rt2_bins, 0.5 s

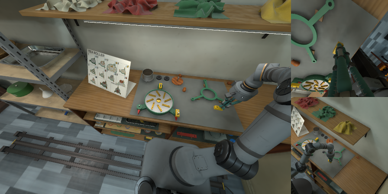R 445 -282 97, 1 -1 -100, -37 -93 0, 9. Base. Camera 12 182 676, 58 11 -81, 18 -98 0

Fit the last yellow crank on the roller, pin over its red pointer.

0 112 216 138 128 128 69 255 128 128 128
